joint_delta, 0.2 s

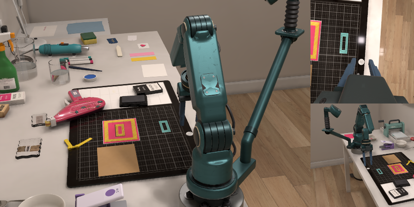R joints 42 26 111 -3 27 7, 220 -257 811, 19 -20 -96, -72 -69 0, 36. Camera -383 700 1442, 54 -71 -45, -80 -59 -3

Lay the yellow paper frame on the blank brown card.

R496515517490468519500
